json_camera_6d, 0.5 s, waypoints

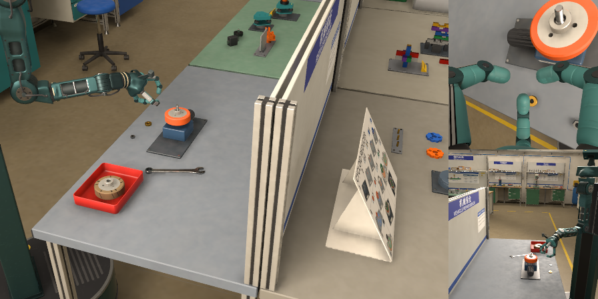R -264 -197 1956, 62 45 64, -43 88 -21, 37, tips 0 -27 137, 23 14 136, -23 13 136. Base. Camera 1059, 2 -83 -55
{"arm": {"position": [-0.264, -0.197, 1.956], "rotation": [0.655, 0.143, -0.742, -0.425, 0.881, -0.206], "gripper": 0.037, "thumb": [0.000, -0.027, 0.137], "index": [0.023, 0.014, 0.136], "middle": [-0.023, 0.013, 0.136]}, "base": [0.000, 0.000, 0.000]}

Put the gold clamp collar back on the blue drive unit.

{"arm": {"position": [-0.313, -0.146, 2.027], "rotation": [0.830, 0.261, -0.493, -0.544, 0.572, -0.613], "gripper": 0.038, "thumb": [0.000, -0.027, 0.137], "index": [0.023, 0.014, 0.136], "middle": [-0.023, 0.014, 0.136]}, "base": [0.000, 0.000, 0.000]}
